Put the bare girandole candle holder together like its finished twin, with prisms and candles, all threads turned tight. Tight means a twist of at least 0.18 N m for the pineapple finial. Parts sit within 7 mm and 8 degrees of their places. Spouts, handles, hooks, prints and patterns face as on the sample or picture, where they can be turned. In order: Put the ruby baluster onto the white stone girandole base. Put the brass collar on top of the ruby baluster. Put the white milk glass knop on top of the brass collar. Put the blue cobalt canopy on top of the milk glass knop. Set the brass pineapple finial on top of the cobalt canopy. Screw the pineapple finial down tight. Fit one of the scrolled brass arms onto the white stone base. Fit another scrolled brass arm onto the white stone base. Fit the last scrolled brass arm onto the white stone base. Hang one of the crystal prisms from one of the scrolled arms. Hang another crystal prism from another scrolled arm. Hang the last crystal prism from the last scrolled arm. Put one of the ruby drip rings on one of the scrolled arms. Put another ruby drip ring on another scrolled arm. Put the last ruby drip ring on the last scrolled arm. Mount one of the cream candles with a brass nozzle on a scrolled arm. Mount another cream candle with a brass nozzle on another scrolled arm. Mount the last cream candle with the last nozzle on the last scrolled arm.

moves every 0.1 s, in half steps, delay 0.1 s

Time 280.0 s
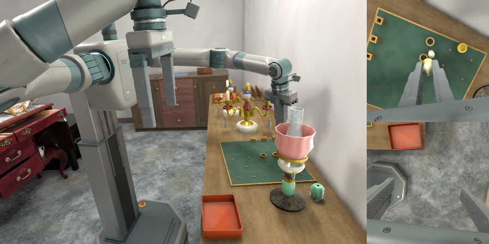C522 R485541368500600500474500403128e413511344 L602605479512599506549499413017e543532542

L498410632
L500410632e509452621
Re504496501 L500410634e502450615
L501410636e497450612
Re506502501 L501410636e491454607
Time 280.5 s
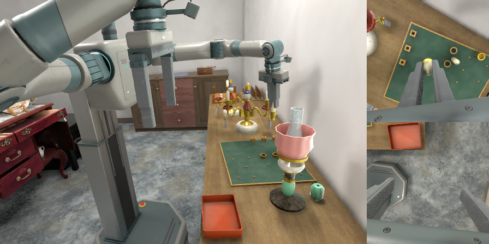C522 R485541367500600500474500403128e413511344 L602590501511599506550499413017e547522568

L500410634500498502500e486458602
L500410634e482456595
L500412634
L501416636
L500426642
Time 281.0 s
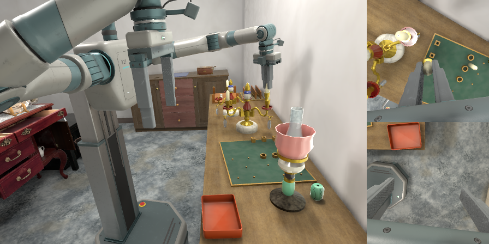C522 R485541367500600500474500403128e413511344 L603572529511599506550500414017e544513590

L501440646502500501500
L501458652
L501472654e462492590
L502482658e459494591
L502488658500498500500
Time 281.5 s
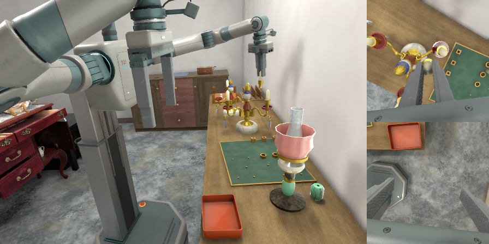C522 R485541368500600500474500403128e413511344 L603562554510599507550501414017e537510609

L503492660
L502494658
L502494658500498502500
L502500656e458508562
L501516654e459510558
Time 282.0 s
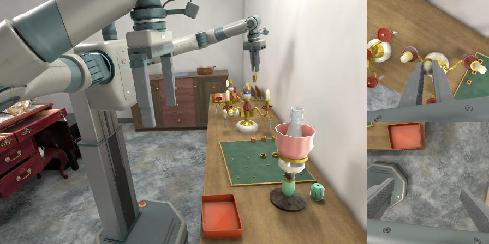C522 R485541368500600500474500403128e413511344 L604561587510599507551501414017e527510626

L500534650e458516556
L500560640e461526551
L499580630502500500500
L500592617
L502594607
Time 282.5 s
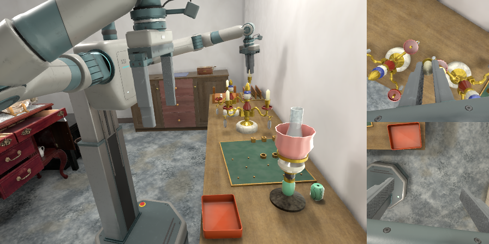C522 R485541368500600500474500403128e413511344 L604570614509599507551501414017e519514637

L501580586
L497560565502498500500
L497536538
L497516519
hold
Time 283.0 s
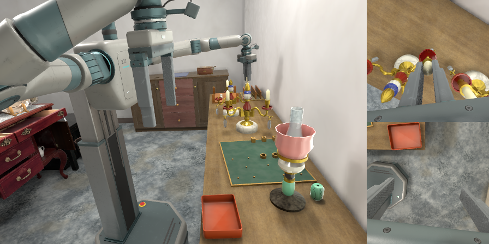C522 R485541368500600500474500403128e413511344 L605584628509599508552502415017e515520642

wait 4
L498496499
L499496496
hold
L499498496
hold
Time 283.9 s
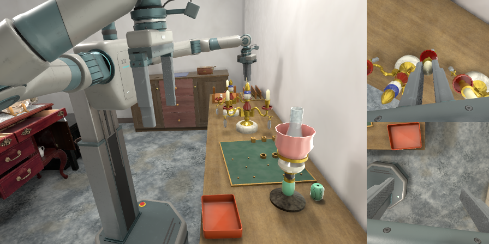C522 R485541368500600500474500403128e413511344 L605584629509599508552502415017e515520642

hold
hold
L498514500
L496532501500502500500
L496542501
L496540501
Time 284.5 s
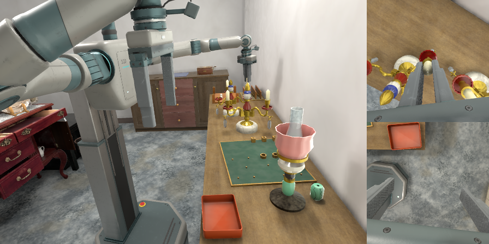C522 R485541368500600500474500403128e413511344 L605586628509599508552502415017e515521642

L496534501
L496528501
L496526501
L496526501
L496518501
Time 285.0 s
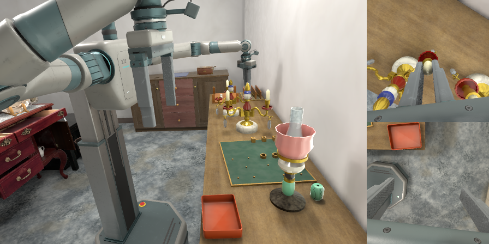C522 R485541368500600500474500403128e413511344 L605593629509599508551502414017e515524642

hold
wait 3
L498498500500500500514
hold
hold
hold
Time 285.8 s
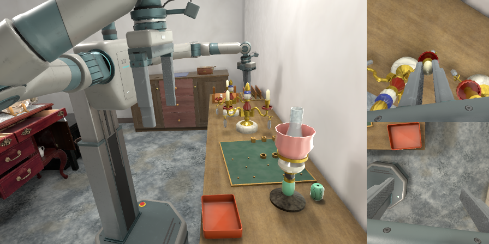C522 R485541368500600500474500403128e413511344 L605596629509599508551502414017e515525642

hold
hold
L496484499
L493460496e502482500
Re504498501 L491428488e500470500
L490402478500502498500e503458497
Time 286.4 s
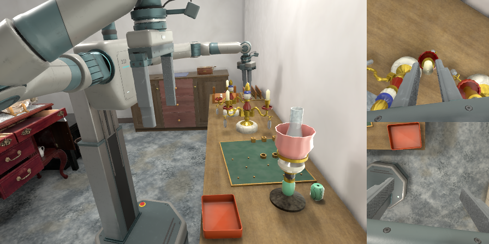C522 R485541368500600500474500403128e413511344 L604594629509599508551502414031e515524642

L489400449501504498500e506462492
L491414412501508496500
L492436376501512494500
L493454355500516492500
L493466347500516492503
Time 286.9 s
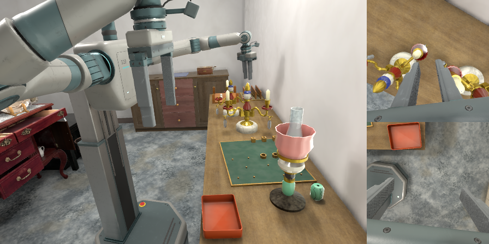C522 R485541368500600500474500403128e413511344 L603578618511599508549501413031e516518641

L492476343498518492500
L492486341498516492500e541492451
L492496341498518492500e546490443
L494502341500516492500
L492508341500518492500
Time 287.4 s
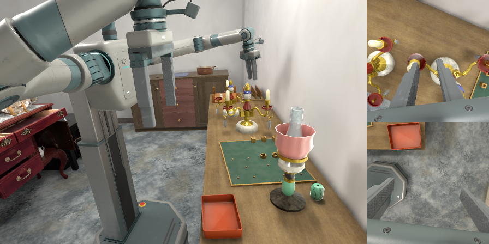C522 R485541368500600500474500403128e413511344 L603574588518598506539499408034e522516634

L492512341500516492500
L492514341500516490500
L492520343500516490500e553510413
L493528345500516490500e550508409
L494542349500516492500
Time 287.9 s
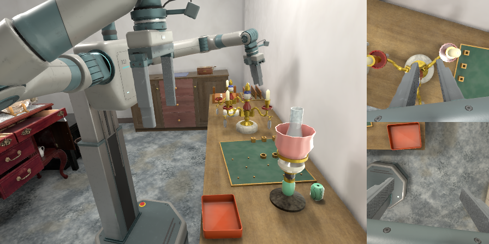C522 R485541368500600500474500403128e412510344 L602576557524597505528498404034e532517620

L493554353500516492500
L494566357500516492500
L493574362500516492500
L494580366500514492500e535542392
L494582368502514491500e529544392
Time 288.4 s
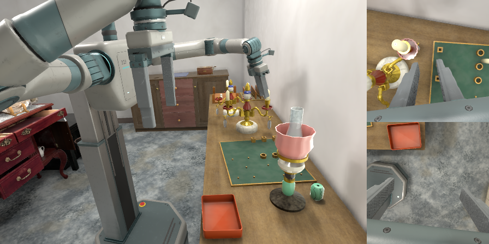C522 R485541367500600500474500403128e412511344 L601587529530595503518498402034e540521602

L494584368502514491500e524544389
L492584368502514491500e520550382
L492584368502514491500e514552381
L494584368501514489500e509554376
L493582372501514489500e503550378
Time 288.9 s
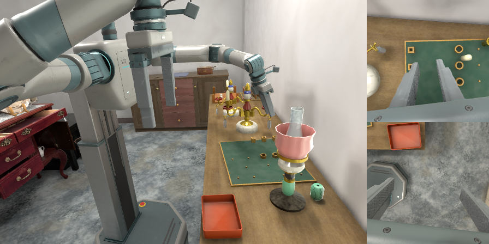C522 R485541367500600500474500403128e412510344 L600603503535594502509499400034e545530581

L494578374501514489500
L493568390500512492500
L494556411501510494500
L495538439
hold
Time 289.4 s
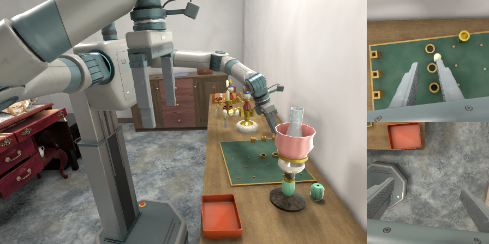C522 R485541367500600500474500403128e412510344 L600618480540592500501500400034e545539559

hold
L500500498
hold
hold
hold
